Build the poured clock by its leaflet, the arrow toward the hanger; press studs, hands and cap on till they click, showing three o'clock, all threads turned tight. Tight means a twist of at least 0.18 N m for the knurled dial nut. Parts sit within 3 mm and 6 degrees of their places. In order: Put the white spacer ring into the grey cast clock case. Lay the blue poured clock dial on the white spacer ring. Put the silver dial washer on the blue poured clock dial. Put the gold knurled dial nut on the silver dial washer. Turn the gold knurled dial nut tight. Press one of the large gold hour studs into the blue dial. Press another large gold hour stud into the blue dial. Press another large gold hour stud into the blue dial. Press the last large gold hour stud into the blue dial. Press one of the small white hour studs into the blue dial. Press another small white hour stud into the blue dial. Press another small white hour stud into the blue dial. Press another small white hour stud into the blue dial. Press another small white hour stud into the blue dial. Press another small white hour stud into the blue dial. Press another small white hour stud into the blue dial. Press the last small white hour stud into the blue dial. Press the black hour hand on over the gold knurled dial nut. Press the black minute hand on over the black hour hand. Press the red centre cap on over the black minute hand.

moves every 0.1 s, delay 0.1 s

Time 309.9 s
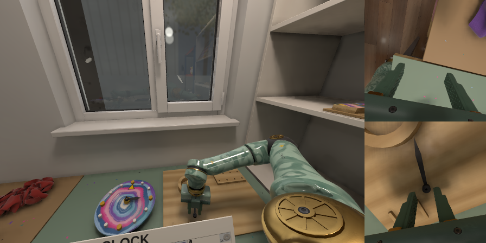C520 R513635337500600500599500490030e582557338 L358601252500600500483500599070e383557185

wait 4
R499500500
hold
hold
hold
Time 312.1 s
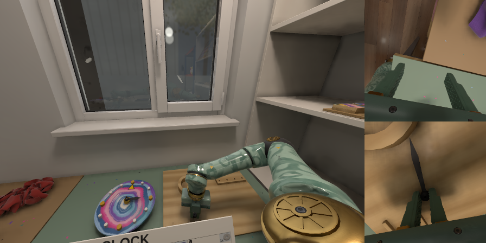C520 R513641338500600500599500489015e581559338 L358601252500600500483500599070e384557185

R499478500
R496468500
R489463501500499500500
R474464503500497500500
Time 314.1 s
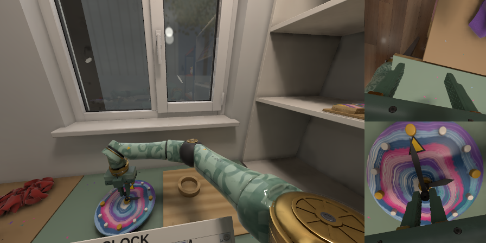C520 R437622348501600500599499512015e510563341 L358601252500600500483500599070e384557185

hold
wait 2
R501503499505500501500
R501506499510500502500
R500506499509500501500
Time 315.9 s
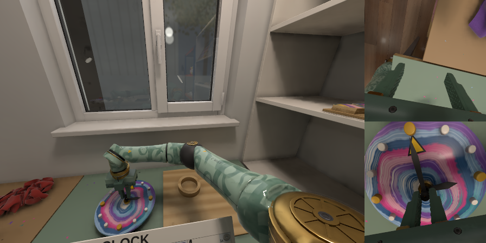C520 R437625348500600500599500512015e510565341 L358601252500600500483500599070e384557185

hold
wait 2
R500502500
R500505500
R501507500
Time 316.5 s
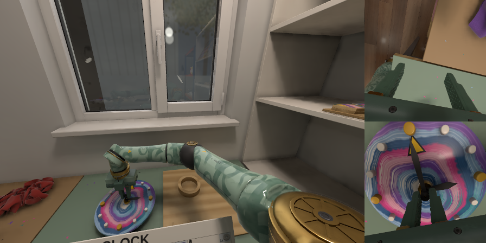C520 R437626348500600500599500512015e510565341 L358601252500600500483500599070e384557185

R501507500
R501508500
R501510500
R501511500
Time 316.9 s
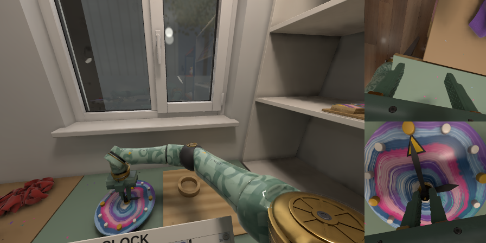C520 R437628349499600500599501512015e509566341 L358601252500600500483500599070e383557185

hold
R501506500
R501502500
R501501500
hold
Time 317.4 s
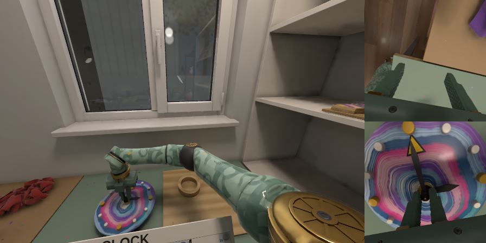C520 R437628348500600500599500512015e510566340 L358601252500600500483500599070e384557185

hold
hold
R501501500500500500512
hold
hold
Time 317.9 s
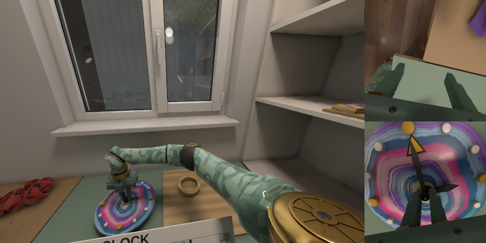C520 R437628348500600500599500512015e510566341 L358601252500600500483500599070e384557185

hold
R500497499
R500488499
R503480501500501500500
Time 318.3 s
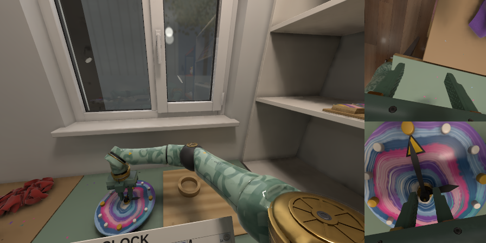C520 R438628348500600500599500512027e510566340 L358601252500600500483500599070e384557185

R516479509501504500500
R531483517503507500500
R543490524504510500500
R550496527504512500500
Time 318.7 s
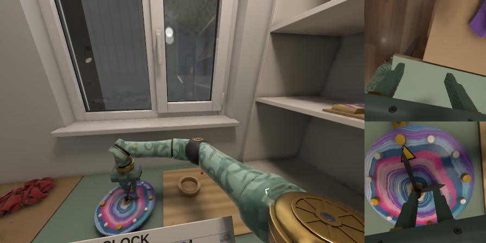C520 R446620353500600503600500505027e522561346 L358601252500600500483500599070e384557185

R552500529504512499500
R552500529504512499500
R553500529504512499500
R554499529504513499500
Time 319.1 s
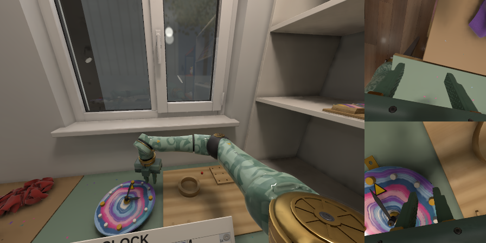C520 R465619364501600509599500489027e537561348 L358601252500600500483500599070e384557185

R553499528505513499500
R552499528505512498500
R552499528504512498500
R553499528504512498503
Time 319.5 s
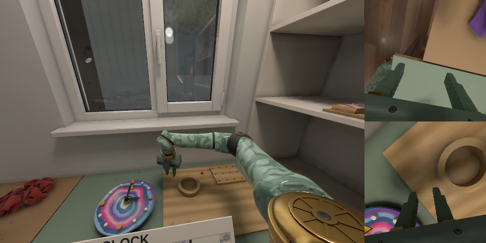C520 R491619378505599516595500469027e559558347 L358601252500600500483500599070e384557185

R554499529504512498500
R554500529504512497500
R552506527504512497500
R549513525504510498500
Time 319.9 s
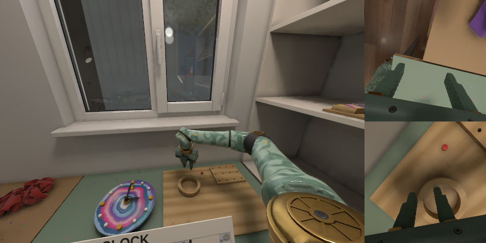C520 R513620390511597519588500452030e571557343 L358601252500600500483500599070e383557185

R541524521503506499500
R531530516
R520527511
R512519506
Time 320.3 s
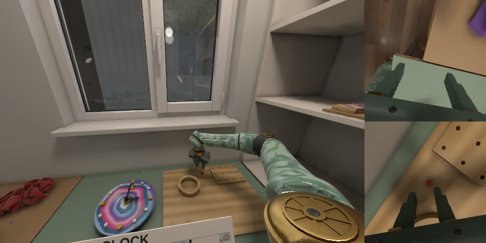C520 R529630399514597521584500446030e575558341 L358601252500600500483500599070e383557185

R506510502
hold
hold
hold
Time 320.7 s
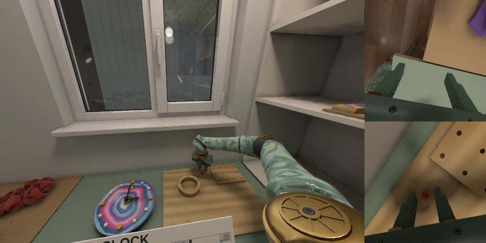C520 R531634400514597521584500446030e575559341 L358601252500600500483500599070e383557185

R499506500
R498512500
R498515499500501499500
R499513499
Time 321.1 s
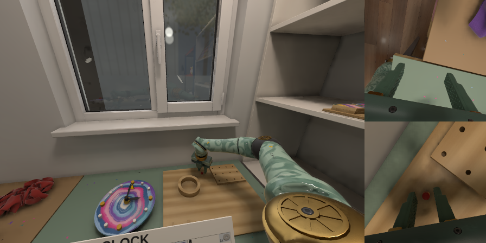C520 R531639400514597521584500445030e573561342 L358601252500600500483500599070e384557185

R500508499500500500500
hold
hold
R500499500500500500477
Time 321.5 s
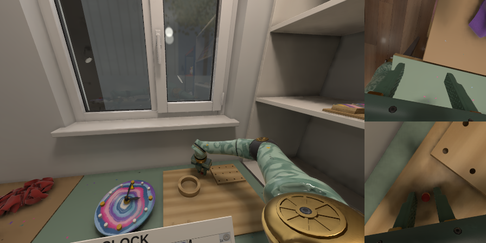C520 R530641400514597521584500445030e573562342 L358601252500600500483500599070e383557185

hold
hold
hold
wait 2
R500489500
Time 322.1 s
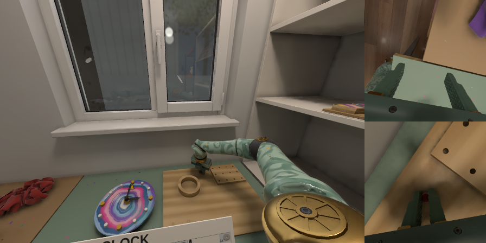C520 R530641400514597521584500445013e573562342 L358601252500600500483500599070e384557185

R500477499
R496466497
R489462494
R475465486
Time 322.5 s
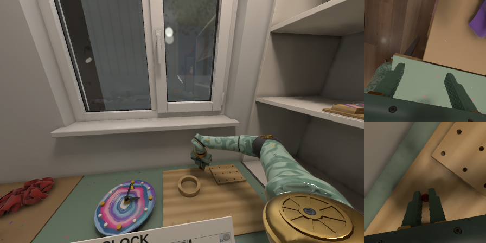C520 R528628399514597522584500445013e575558342 L358601252500600500483500599070e383557185

R462472478
R452482474
R448491472e471501511
R447497471
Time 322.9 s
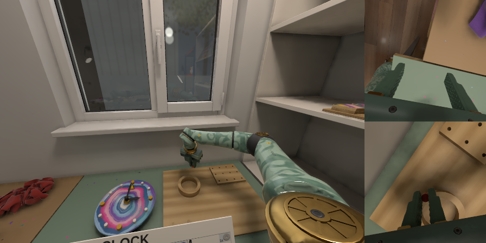C520 R510619388514597522584500445013e567557345 L358601252500600500483500599070e383557185

R447499471
R448500470
R448500470
R447500471
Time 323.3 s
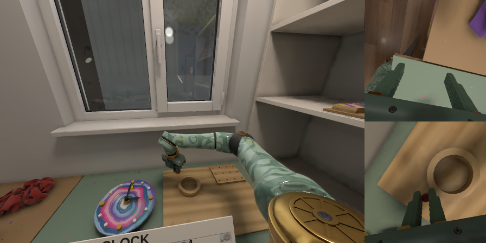C520 R487619376515596522584500445013e550559348 L358600252500600500483500599070e383557185

R447500471
R448500471e452498498
R448499471e451495495
R448499471e450495491
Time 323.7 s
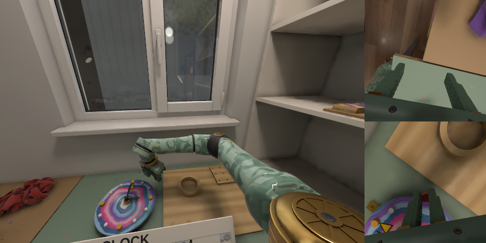C520 R468619365515596522584499445013e534560348 L358601252500600500483500599070e384557185

R449500471499500501500e450495487
R451501473
R457502476
R467504481
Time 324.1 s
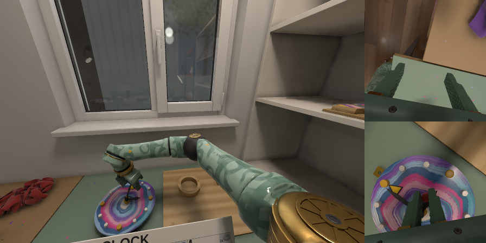C520 R446620354515597521584499445013e513558343 L358601252500600500483500599070e384557185

R478503488
R490501494
hold
hold
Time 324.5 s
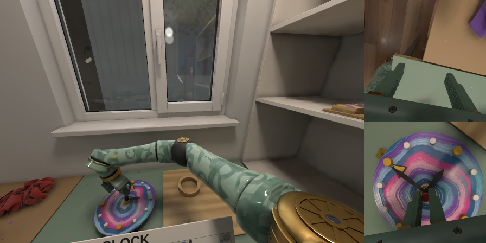C520 R438621349514597521584500445013e502560338 L358601252500600500483500599070e384557185

R501500500
hold
hold
R500502500501500500500
R501505500
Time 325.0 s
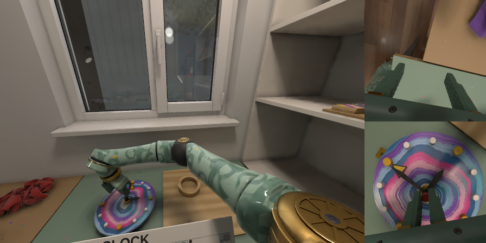C520 R438621349514597521584500445013e502560338 L358601252500600500483500599070e384557185

R501505500
R501504500
R500504500
R500504500
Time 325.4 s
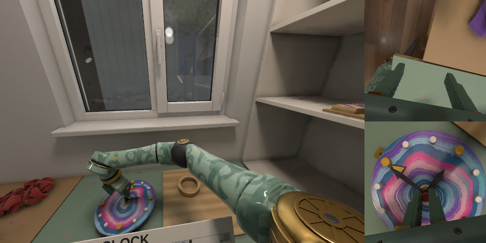C520 R438623349514597522584500445013e502561338 L358601252500600500483500599070e384557185

hold
hold
hold
R501502500
R501504500
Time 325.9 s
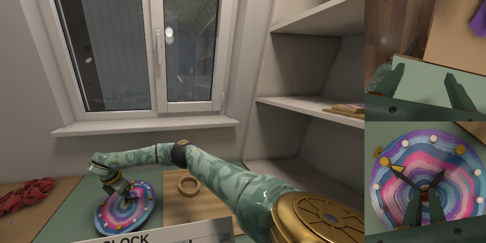C520 R438624349514597522584500445013e502562338 L358601252500600500483500599070e384557185

R501506500
R500507500
R500507500
R501506500
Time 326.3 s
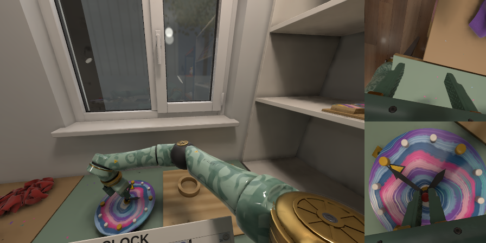C520 R438625350514596522584500445013e502562338 L358601252500600500483500599070e383557185

R501504500
R501501500
R501500500
hold
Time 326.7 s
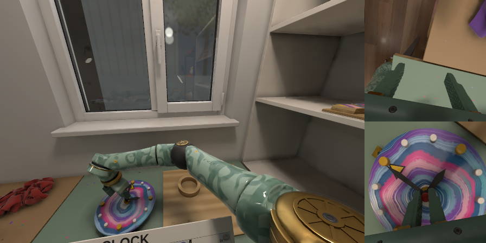C520 R438625349514597522584500445013e502562338 L358601252500600500483500599070e384557185

hold
R501500500500500500514
hold
hold
hold
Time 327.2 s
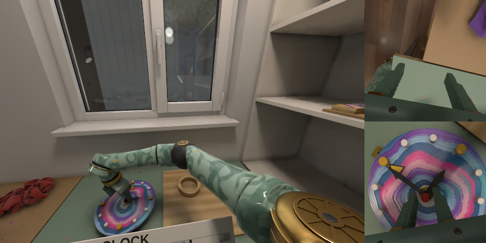C520 R438625349514597522584500445027e502562337 L358601252500600500483500599070e384557185

R500494499
R500484499
R507475494498500501509
R518470485495500503500
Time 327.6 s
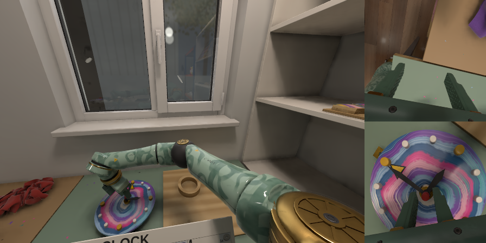C520 R438623349514597522584500445027e503560338 L358601252500600500483500599070e384557185

R528468477492500505511
R534468472490500506500
R535469470490500506509
R533471472490500505500
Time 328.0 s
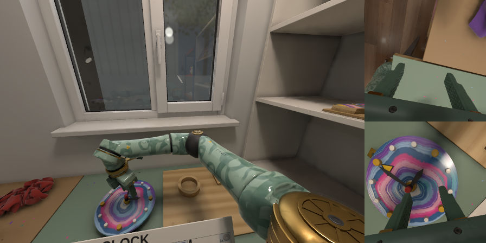C520 R450608339506599511584501446056e521555346 L358601252500600500483500599070e384557185

R527476476491501504504
R520483482494501503500
R513490489496500501500
hold
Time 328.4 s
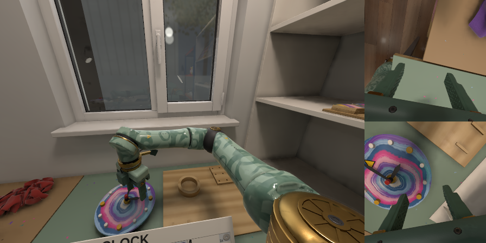C520 R460599331500600502584501445060e529554348 L358601252500600500483500599070e383557185

hold
hold
hold
hold
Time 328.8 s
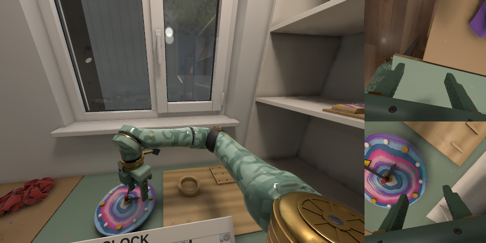C520 R461599330500600500584500445060e531554348 L358601252500600500483500599070e384557185

hold
hold
hold
hold
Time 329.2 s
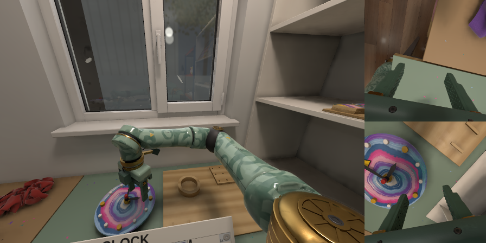C520 R461599330500600500584500445060e531554348 L358601252500600500483500599070e384557185

hold
hold
hold
hold
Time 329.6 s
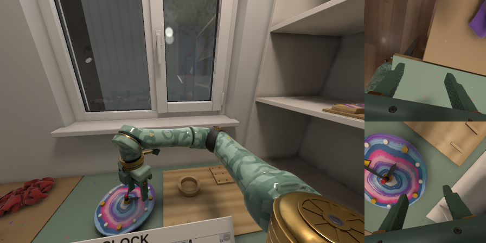C520 R461599330500600500584500445060e531554348 L358601252500600500483500599070e384557185

done
